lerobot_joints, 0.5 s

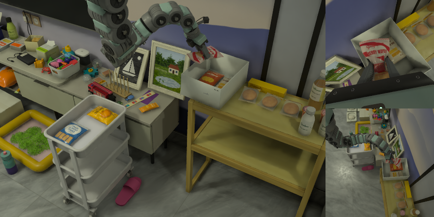R joints -2 6 -25 31 -57 -34 -21, 648 17 933, 45 -10 -89, -14 -99 4, 36. Torso joints 341. Base. Camera -508 -979 1843, 51 58 -64, 74 -67 -2
{"j1.pos": -1.9, "j2.pos": 5.8, "j3.pos": -24.9, "j4.pos": 31.4, "j5.pos": -57.1, "j6.pos": -33.5, "j7.pos": -20.5, "grip.pos": 33, "t1.pos": 341.3, "forward.pos": 0.0, "left.pos": 0.0, "turn_left.pos": 0.0}

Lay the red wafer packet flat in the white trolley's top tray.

{"j1.pos": -30.2, "j2.pos": 3.6, "j3.pos": -28.4, "j4.pos": 33.7, "j5.pos": -76.6, "j6.pos": -30.6, "j7.pos": 5.7, "grip.pos": 32, "t1.pos": 340.8, "forward.pos": -0.1, "left.pos": -0.1, "turn_left.pos": 0.0}
